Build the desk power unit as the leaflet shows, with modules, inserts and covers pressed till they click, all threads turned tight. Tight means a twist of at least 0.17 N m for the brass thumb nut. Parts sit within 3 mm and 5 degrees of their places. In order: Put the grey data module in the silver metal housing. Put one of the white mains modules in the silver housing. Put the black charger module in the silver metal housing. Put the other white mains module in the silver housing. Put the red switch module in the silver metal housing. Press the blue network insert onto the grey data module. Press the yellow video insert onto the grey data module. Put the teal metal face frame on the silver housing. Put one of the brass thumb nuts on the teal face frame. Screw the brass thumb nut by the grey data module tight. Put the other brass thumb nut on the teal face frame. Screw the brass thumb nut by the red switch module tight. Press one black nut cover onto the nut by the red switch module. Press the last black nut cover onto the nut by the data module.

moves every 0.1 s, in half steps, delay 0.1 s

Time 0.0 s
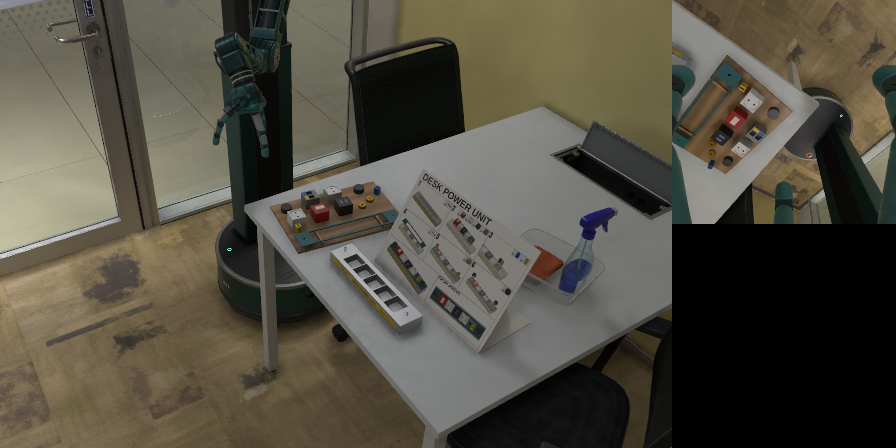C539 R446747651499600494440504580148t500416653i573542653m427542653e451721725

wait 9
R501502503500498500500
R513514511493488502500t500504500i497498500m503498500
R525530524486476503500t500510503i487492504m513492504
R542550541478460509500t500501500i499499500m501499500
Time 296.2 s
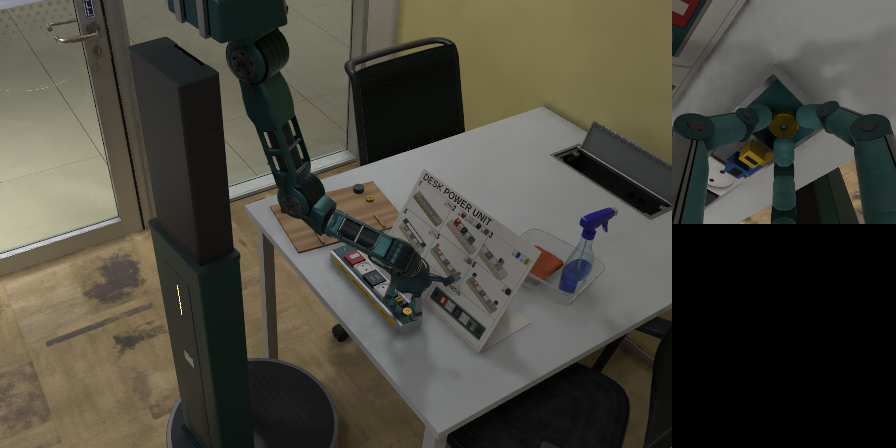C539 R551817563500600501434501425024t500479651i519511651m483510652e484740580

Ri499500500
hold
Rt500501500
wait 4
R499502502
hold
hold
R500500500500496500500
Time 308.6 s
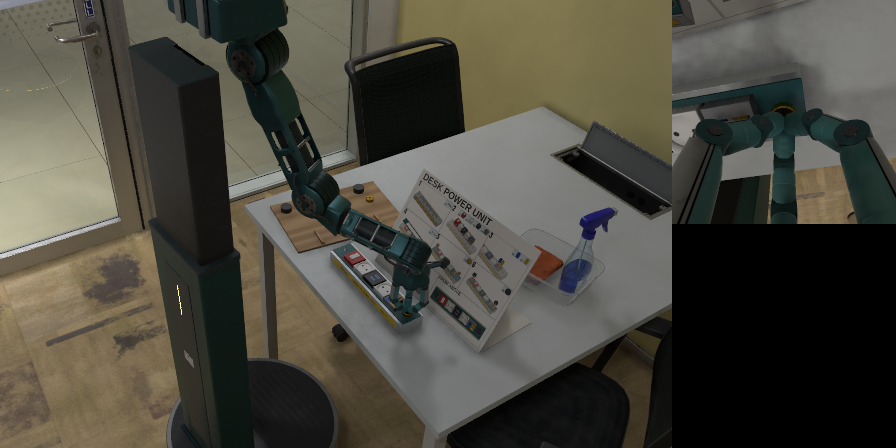C539 R551814563500600500494500400000t500491651i507504650m493504651e494736575

R500498500499398502500t500504499i495497498m505497498
R501500503499406502500t500512494i485491491m515491490
R502508501501442503500t500520488i476486481m525486480
R500516500502486501500t500514492i482490487m519489486
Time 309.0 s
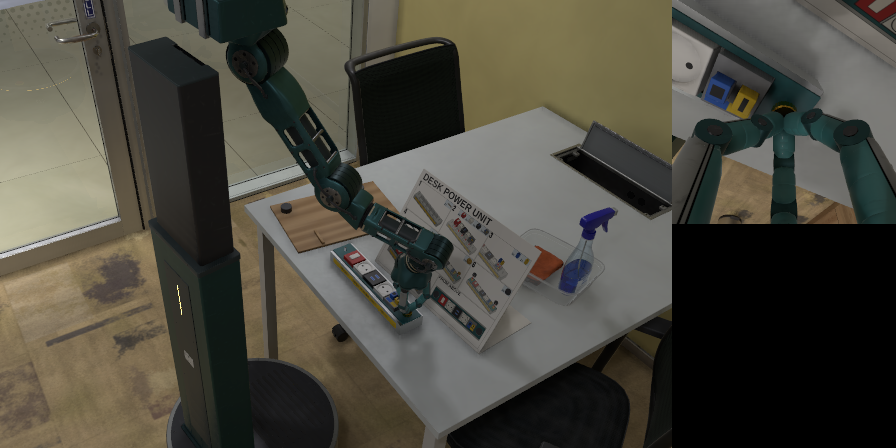C539 R551814563500600500562500421000t500492651i507504650m494504650e506729573

R500512500500542500500t500507496i490494494m511494493
R500510500498588499500t500506497i492495495m509495494
R500510500498610499500t500512493i484491488m517490487
R500510500500616500500i483490488
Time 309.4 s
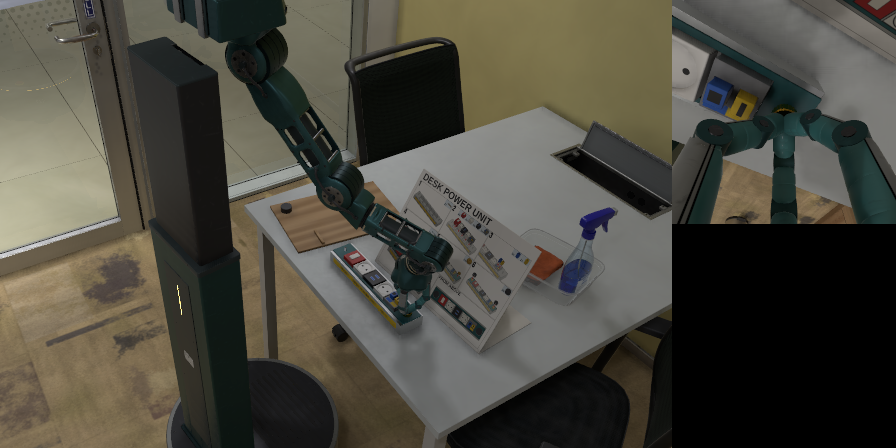C539 R551815563500600500544500410000t500493650i506504650m494503650e505729572

R500510500500616500500
R500510500500616500500t500513493i483490488m518490487
R501510498499616497500t500514492i482490487m519489486
R501510498499616497500
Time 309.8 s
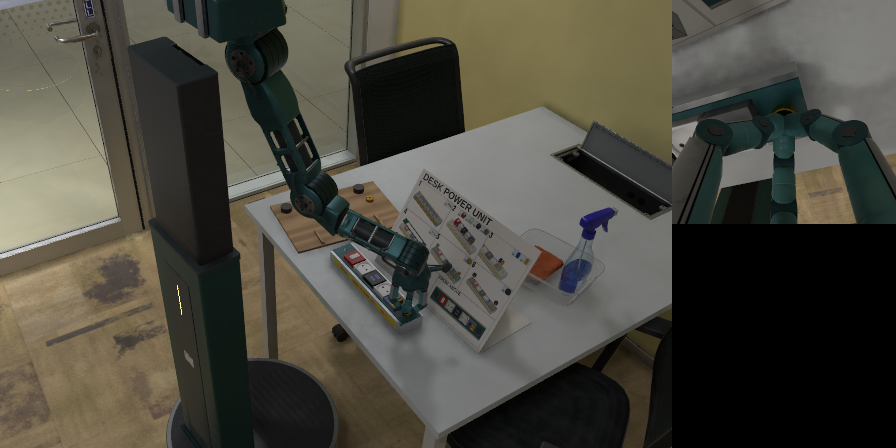C539 R551815563499600500464500407000t500493650i506503650m494503650e490738576

R501510498498616499500
R501510498500614500500
R499510497500604500500
R498510499498594499500
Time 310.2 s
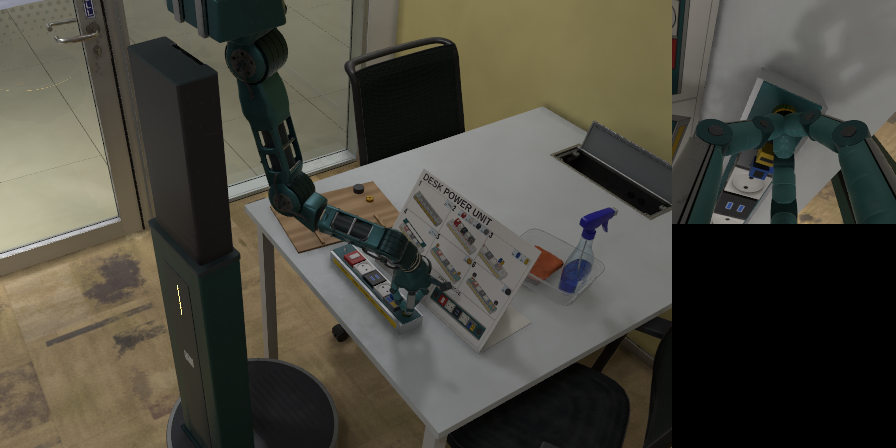C539 R551815563499600500407499463000t500493649i506503649m494503650e477742584

R498506499498574499500
R498496499499542497500
R498492499
R501492498m518489487
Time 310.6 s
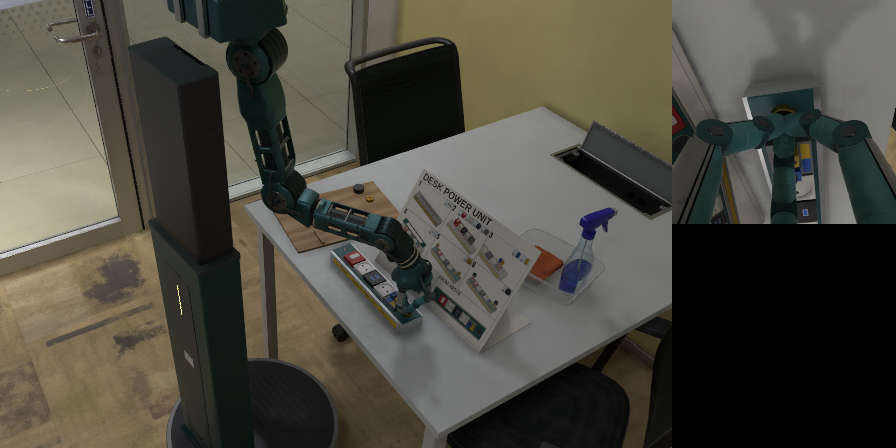C539 R551815563500600500401500513000t500493650i506503649m494503650e473744588

R500496500t500513492i483490488
Rt500513493m518490488
Ri483490489
Rt500512493i484491489m517490488
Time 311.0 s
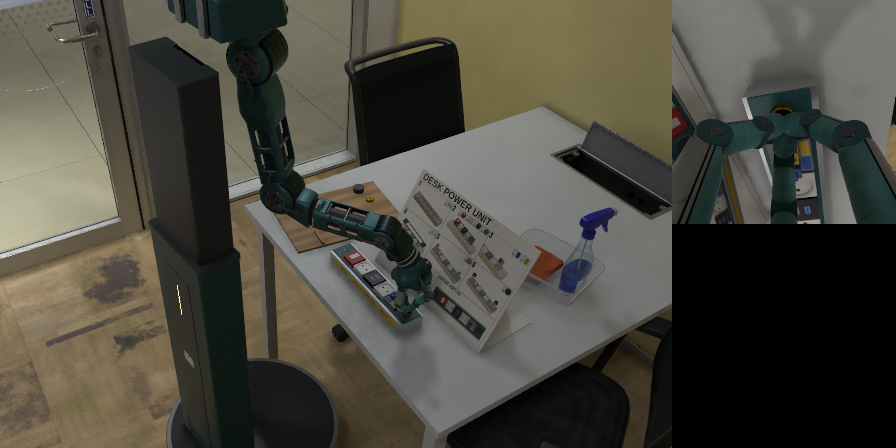C539 R551814563500600500401500515000t500493650i506503650m494503650e472744588

Rt500511494i485491490m516491489
R502500501t500496502i504502502m496502502
hold
Rm496502502
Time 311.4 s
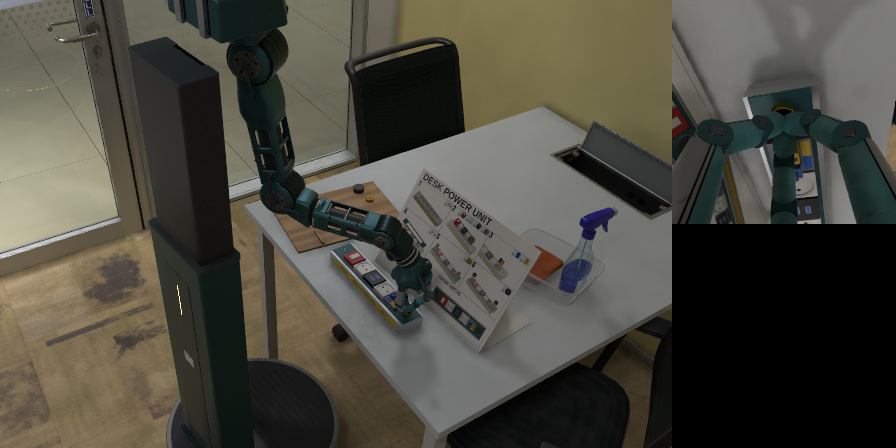C539 R551814563500600500401500515000t500491651i507504651m493504651e472744588

Rm498501501
hold
Ri500500501
R500500500502500501500
R498500499502498501500t500498500i502501500m498501500
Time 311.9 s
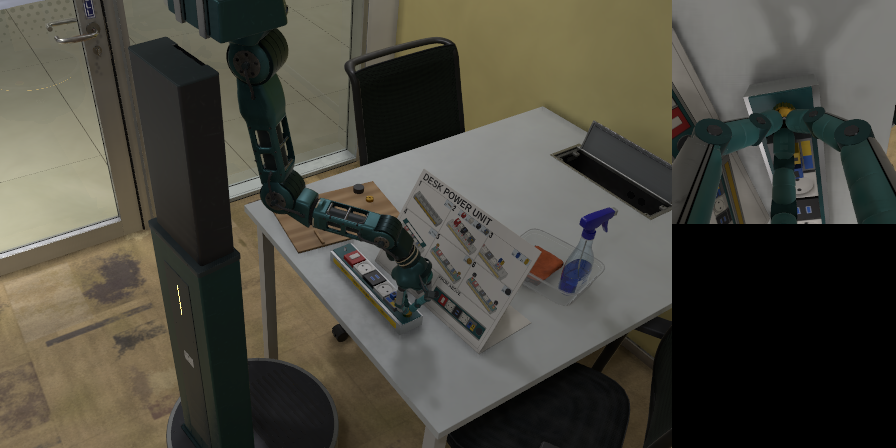C539 R551814563500600500401500515005t500489652i510506652m490506652e472744588

R498500499500470500500t500496500i503502500m497502500
R498500499499436502500t500497500
R500500500500416500500
R503500499500408500500
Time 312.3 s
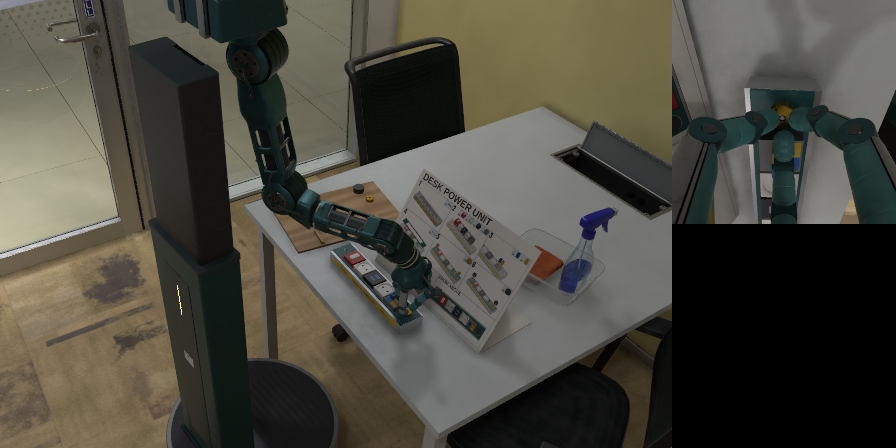C539 R551814563499600500401499484011t500486652i512507652m488507652e474743587

R501500498500404500500
R501498498502402501500
R500500500502402501500
R501500498500404500500t500499500
